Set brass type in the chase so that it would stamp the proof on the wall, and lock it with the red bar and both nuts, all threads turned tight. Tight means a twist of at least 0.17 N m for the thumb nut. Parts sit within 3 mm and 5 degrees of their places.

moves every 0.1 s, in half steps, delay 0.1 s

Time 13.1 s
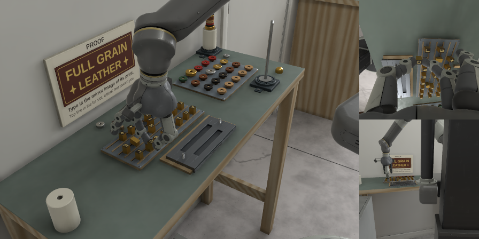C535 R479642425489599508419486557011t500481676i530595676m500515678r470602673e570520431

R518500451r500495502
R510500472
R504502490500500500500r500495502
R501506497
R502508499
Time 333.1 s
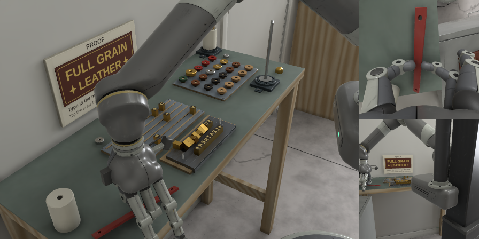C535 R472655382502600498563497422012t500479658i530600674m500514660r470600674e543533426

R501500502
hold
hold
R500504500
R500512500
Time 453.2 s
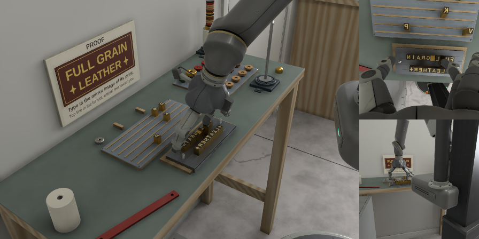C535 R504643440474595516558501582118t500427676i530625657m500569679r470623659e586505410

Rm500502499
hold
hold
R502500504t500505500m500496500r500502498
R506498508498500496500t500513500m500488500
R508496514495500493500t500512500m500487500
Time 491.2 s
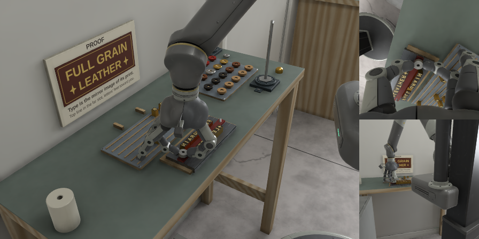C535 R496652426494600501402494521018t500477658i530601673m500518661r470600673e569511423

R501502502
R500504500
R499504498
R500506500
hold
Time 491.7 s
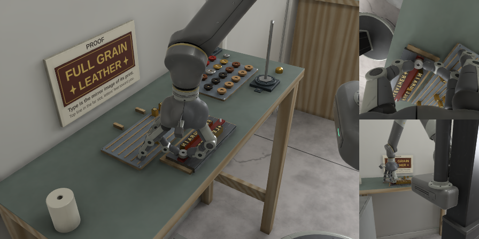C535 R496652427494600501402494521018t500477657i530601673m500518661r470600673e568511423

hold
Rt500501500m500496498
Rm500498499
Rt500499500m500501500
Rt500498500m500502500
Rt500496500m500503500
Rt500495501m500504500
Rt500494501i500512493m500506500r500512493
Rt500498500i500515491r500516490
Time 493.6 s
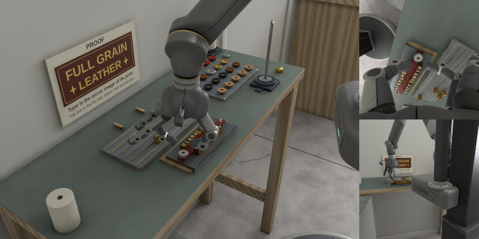C535 R497644429494600502404493526032t500472658i530623658m500526660r470624657e575508424

R526484582499544498500
R531492593499550498500i500502498
R532498595500552500500
R533500593500552500500
R531500593502552499500
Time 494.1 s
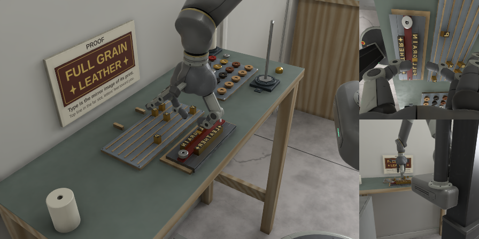C535 R505641454495600503426494567032t500472658i530623659m500526660r470625657e578506430

R531500593501552497500
R531502593499552498500
R531500593500554500500
R530500592500552500500
R529500590502552499500
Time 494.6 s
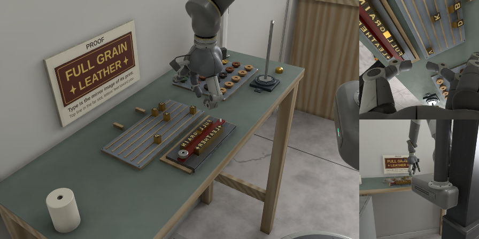C535 R514642479498600504467495594032t500472658i530623659m500526660r470625657e576507435

R529500590502552499500
R531500589500552500500e478512516
R531498589500552500500
R529500588500552500500
R529500588501552502500
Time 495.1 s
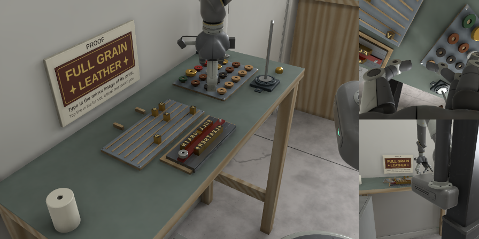C535 R522641504501600504518496598032t500472658i530623659m500526660r470625657e570511441

R530500587504552505500
R531500584505552507500
R529500583505552507500
R527500584505552507500
R527500584506552508500
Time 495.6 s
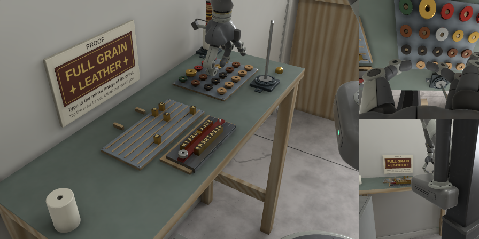C535 R529642528498600507563495577032t500472658i530623659m500526660r470625657e565515449

R531498583508552508500
R528498582509552505500
R525500580509550505500
R527502580509552505500
R527500580508552503500
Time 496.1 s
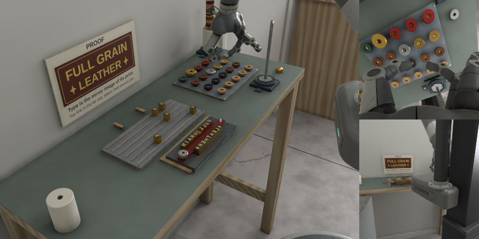C535 R537642551498599515593496537032t500472658i530623659m500526660r470625657e558523457

R525504579510552502500
R525510579510548502500
R525516579507536501500
R525520579504522500500
R523522570504510498500
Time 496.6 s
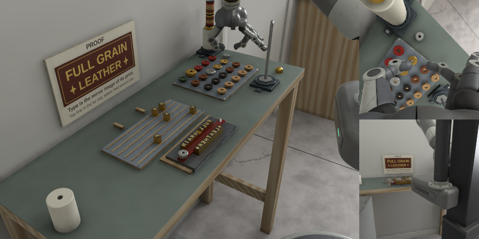C535 R544645573504598520600496499032t500472658i530623659m500526660r470625657e550536469

R519518559
R513510540
R509504520
R503504507
hold
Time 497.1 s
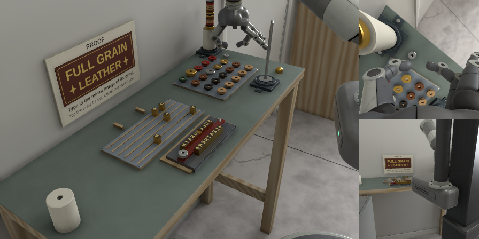C535 R547648582505598521600496498032t500472658i530623659m500526660r470625657e551542477

hold
R499500498
hold
hold
hold
R492510508505496502500
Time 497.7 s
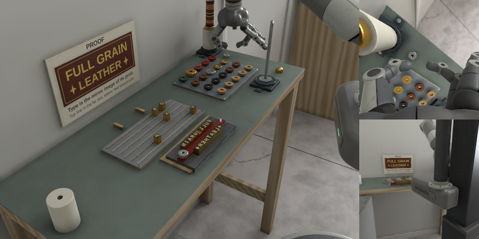C535 R547648582505598521600496498032t500472658i530623659m500526660r470625657e551542477

R484522513508492503500
R484524513509492501500
R488522512509494501500
R492524506
R499526503
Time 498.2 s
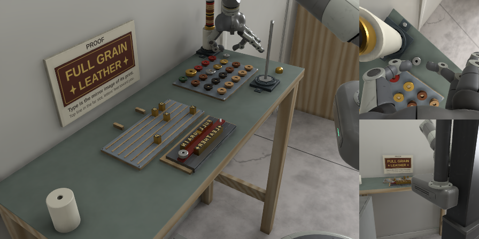C535 R543653585502596527600497503032t500472658i530623659m500526660r470625657e550544478

R501522502
R502516499
R501510497
R499510498
R498510501
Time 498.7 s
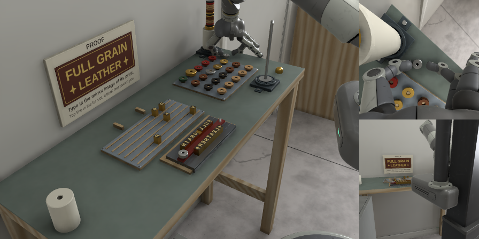C535 R543657585501596528600498503031t500472658i530623659m500526660r470625657e549545479

hold
hold
R504506500
R507504501
R509504501
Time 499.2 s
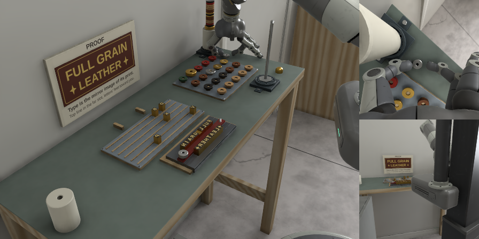C535 R544658585500596528600499503031t500472658i530623659m500526660r470625657e550545479

R511504500
R511506500
R507504501
R504502500
hold
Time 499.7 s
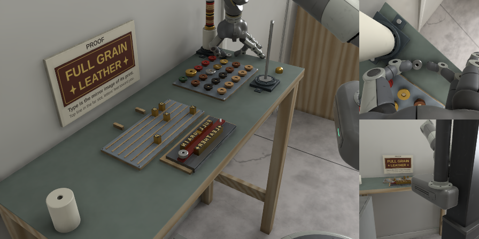C535 R546659586501596528600498503031t500472658i530623659m500526660r470625657e550545480

hold
hold
Rt500505500i500502498m500495500
hold
hold
Rt500503500m500495500
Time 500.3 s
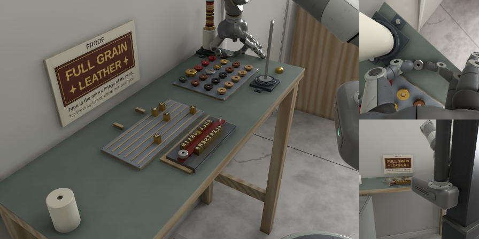C535 R546659586502596528600497503023t500476658i530622659m500522660r470625657e550545480

Rm500495500
Rt500503500m500495500
Rt500499499i500502498m500499499r500499501
Rt500501499i500499501m500497498r500495505
R500500500i500495504r500493506
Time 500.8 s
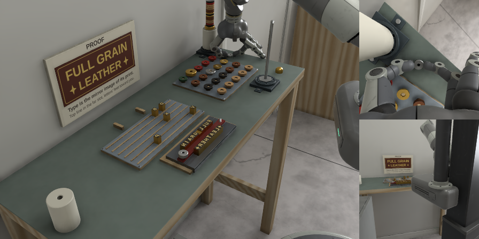C535 R546659586502596528600497503020t500476658i530621660m500519660r470624657e550545480

R500494500t500503499i500493505m500495498r500493506
R498486501i500493505r500493506
R498480501i500492506r500492506
R500476500t500504499i500492505r500492506
R502468495i500493505r500493505
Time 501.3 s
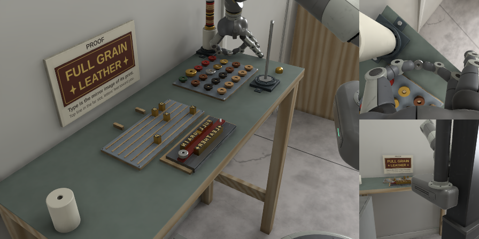C535 R546655586502596528600497503018t500477658i530610669m500518659r470613666e551543478

R504466494r500493505
R503478497i500496502
Ri500499500r500497502
R498500501
Ri500497501
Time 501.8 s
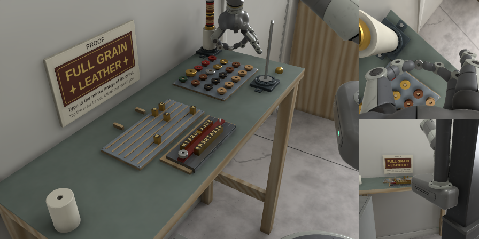C535 R546650585502596528600497503018t500477658i530605671m500518660r470607671e551541477

hold
Rt500503498i500495502
R498482486500496500500
R498456464500490500500
R491442439500482500500
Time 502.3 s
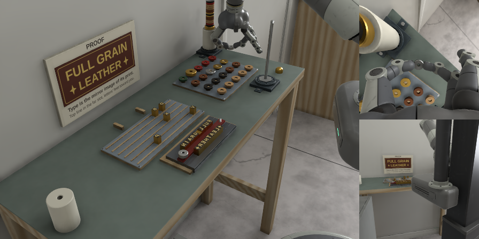C535 R546646581501596528600497507018t500477658i530599674m500518660r470607671e553536473

R488452420500472500500
R481468408499460498500
R476482402499452498500
R474492398499446498500
R475498400499440498500
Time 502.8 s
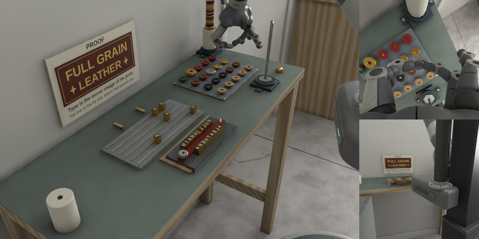C535 R541638556490596527589496545018t500477658i530599674m500518660r470607671e565517457

R473500401499436498500
R474500398497436499500
R476500397497438499500
R478500396500438500500
R480500396500438500500
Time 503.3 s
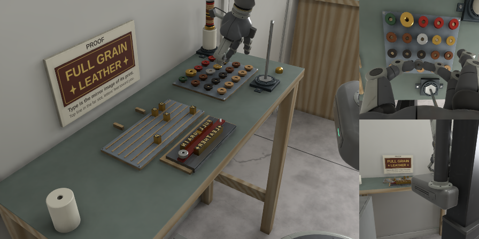C535 R534638528478596518548495588018t500477658i530599674m500518660r470607671e583506450

R482502395497438499500
R481504393497436499500
R483506392498436501500
R483508394500438500500
R484510396500438500500
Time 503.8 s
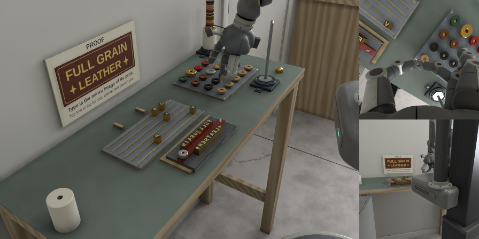C535 R529639498472596503489494599018t500477658i530599674m500518660r470607671e594501445

R481512399498438501500
R483512407497440499500
R486516417497444499500
R488518425498450501500
R489520439498462501500
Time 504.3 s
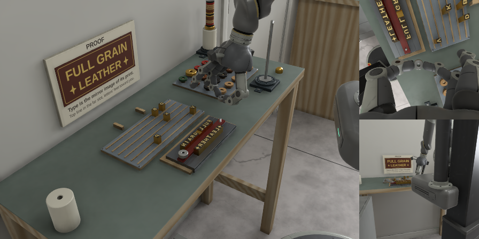C535 R525643473475596488439494579018t500477658i530599674m500518660r470607671e594501443

R493522453498474501500
R495522467500484500500
R497518482500492500500
R499512492
R500508500
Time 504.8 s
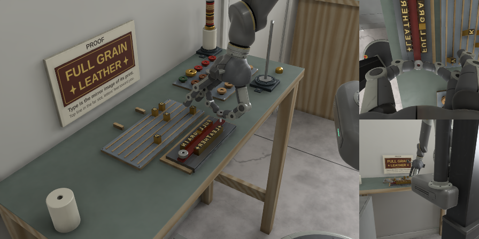C535 R524648465477596484428494569018t500477658i530599674m500518660r470607671e589502444

R500504500
R500502500
hold
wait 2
R498504501
R499510503
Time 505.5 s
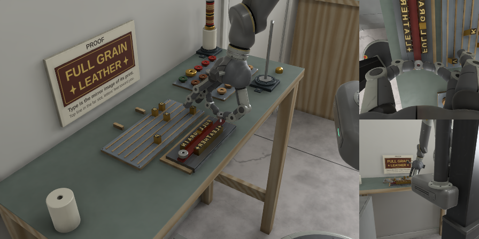C535 R524649465477596484428494569018t500477658i530599674m500518660r470607671e588503445

R497510503
R496506500
R498504496
hold
R501502497
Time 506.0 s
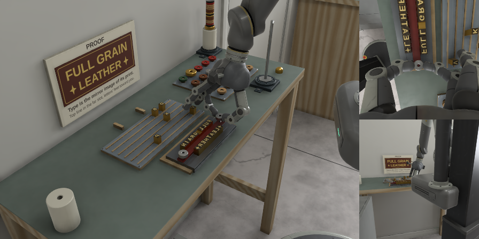C535 R523651465477596484428494569018t500477657i530599674m500519660r470607671e587503445

R503500501
hold
R502500504
R499502503
R498504501
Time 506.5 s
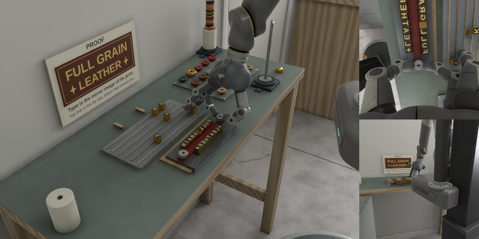C535 R524651465477596484428494569018t500477657i530599674m500519660r470607671e587503446

R499504498t500502499i500503499m500497499r500501499
R500504500i500506497m500498500r500503498
Ri500507496
Ri500506497r500502498
Rm500497499r500502499
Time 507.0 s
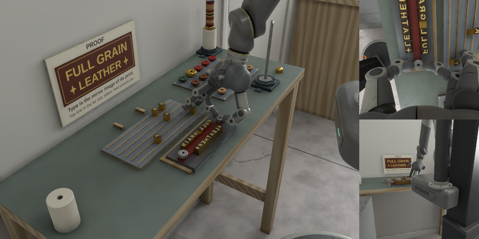C535 R523652465477596484428494569018t500477657i530605671m500518659r470609669e586504446

Ri500501500r500499500
Ri500498501r500498501
Rt500501500i500499500m500499500r500498501
R500504500t500499500m500501500r500501499
Rt500498500i500501499m500503500
Rt500496500m500504500
Rt500495500m500505500
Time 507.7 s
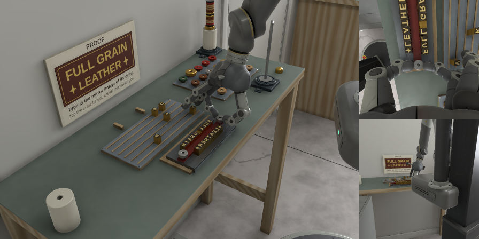C535 R523652465477596484428494569020t500476657i530607669m500520659r470609669e586504446

Rt500491502i500509495m500508501r500508495
Rt500495500i500511493r500511492
Ri500512491r500511491
Rr500508493
Ri500505496
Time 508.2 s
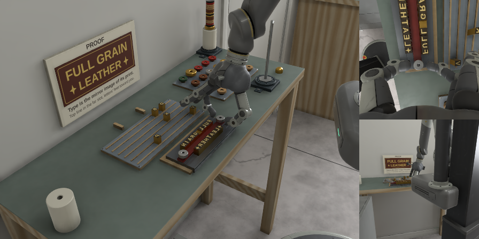C535 R523653465477596484428494569035t500469657i530617664m500528660r470620661e586504446

Ri500505496r500503497
R500498500i500505496
R500492500i500505495r500501499
R500482500501500497500
R497468499507498491500i500504496r500501500
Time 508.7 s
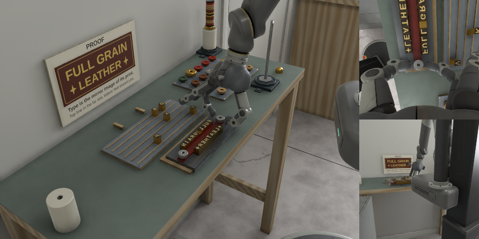C535 R523651465477596484428494569036t500469657i530621660m500528660r470624657e587503445

R496458495514498481500i500503497
R495458493520500476500i500503497
R494464496523500473500i500503497
R496476500518500477500i500503497
R498490501510500487500i500503497
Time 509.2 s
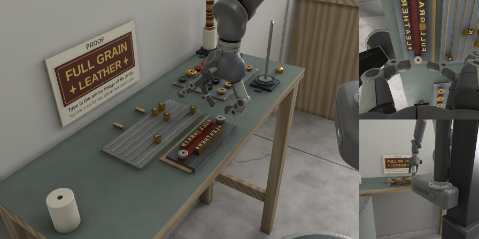C535 R523641464495600499427497568036t500469657i530619662m500528660r470625657e589502436

Ri500503497
Ri500506495
Ri500507494
Rt500498504i500507493m500503503
Rt500487513i500503497m500516512
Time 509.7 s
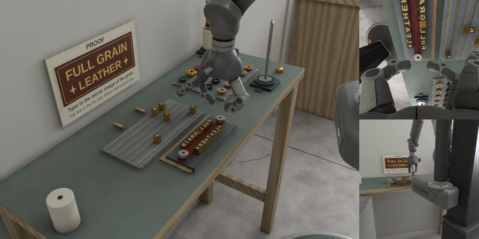C535 R523641464498600502427498568036t500469657i530623659m500528660r470625657e589502435

Rt500464521i500502498m500538519
Rt500452516i500503498m500547515
Rt500454506i500504496m500540506
Ri500502498m500523500
Rt500484497m500514498
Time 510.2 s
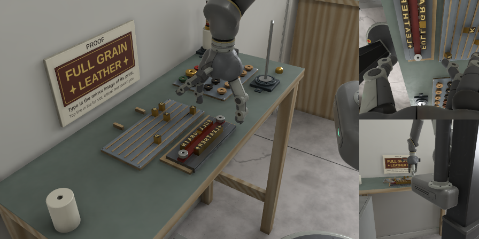C535 R523641464498600502427498568140t500417679i530624657m500581680r470625657e589502435

Rt500494498
hold
R497498503
R490496507501498502500
R473494518503494503500
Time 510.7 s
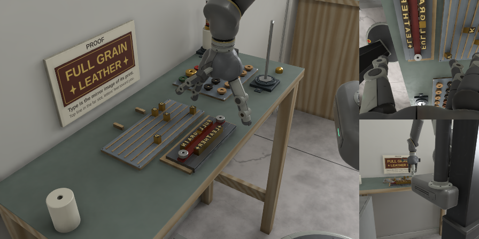C535 R522640465498600502426497568152t500408676i530625657m500591678r470625657e588502435

R449492533507490506500
R435490543508488509500
R434488543508488509500
R449490534506490508500
R469494520505492507500
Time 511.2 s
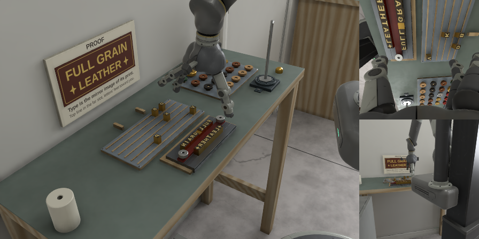C535 R508638474491599507421489560152t500407676i530625657m500591678r470625657e581505437

R486498508
R496502502
R498504501
R500504500
hold
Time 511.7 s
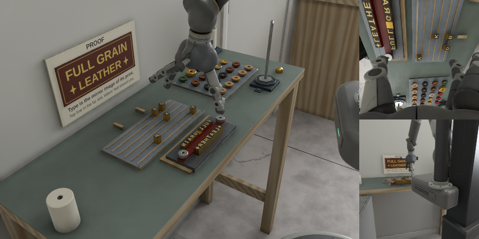C535 R505638476489599508419486558152t500407676i530625657m500591678r470625657e580505438

hold
R500500500
hold
hold
R500516500
R500530500
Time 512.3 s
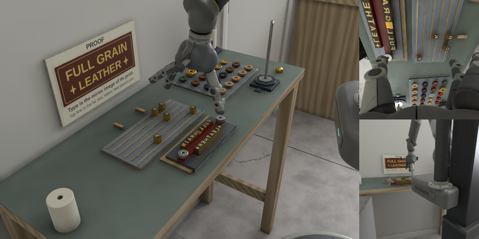C535 R505639476489599508419486558152t500407676i530625657m500591678r470625657e579506438

R501532502
R500524504
R493512518
R488510533501500502500
R511508532
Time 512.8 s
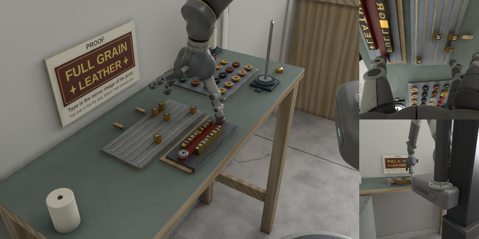C535 R503644479490599507420488558152t500402673i530625657m500591678r470625657e574508440

R540506518t500506503
R541506485t500507504
R520506459t500506503
R483508459
R455506480
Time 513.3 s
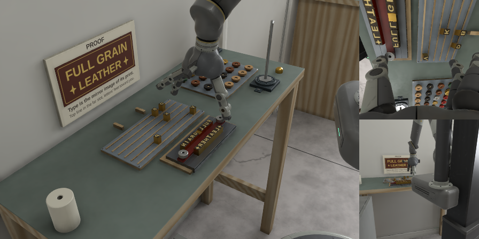C535 R508644475490599507419488558152t500406675i530625657m500591678r470625657e578506439

R456504519t500505502
R479504548t500507503
R518504547t500510504
R544506523t500510505
R541506485t500510504
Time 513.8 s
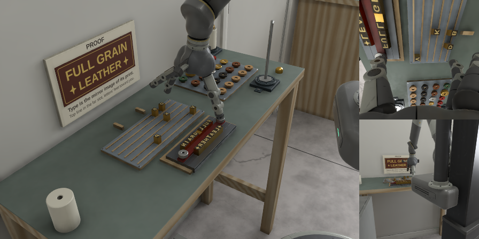C535 R507644481491599506420489559152t500408676i530625657m500591678r470625657e576507441

R520508459
R485512461t500502501
R456512479t500499500
R459510515t500499500
R480510541t500501500
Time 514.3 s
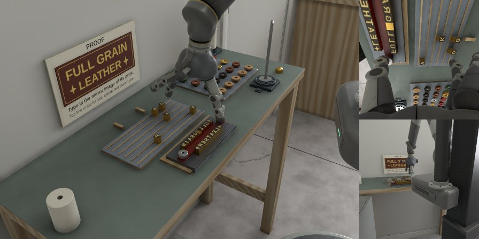C535 R504644476492599507419489557152t500407676i530625657m500591678r470625657e574508439

R515508539
R544506521
R542506487
R522508460t500503502
R485512461
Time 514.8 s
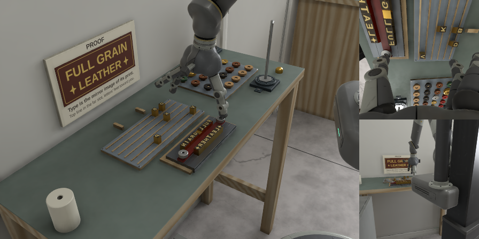C535 R509644477490599506420488558152t500411677i530625657m500591678r470625657e578506440

R457510481t500499500
R459510517t500499500
R481508543t500502501e482510508
R518506542t500505502
R544506521t500508503
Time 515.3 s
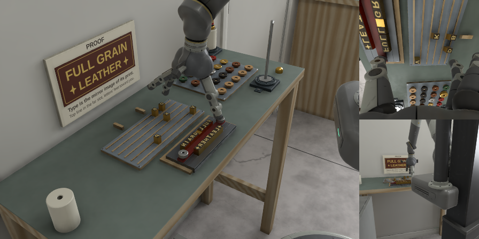C535 R504644480491599506419489558152t500404674i530625657m500591678r470625657e574508440

R542506487
R520508459t500506502
R484510461t500502501
R455508482
R458508518t500502501
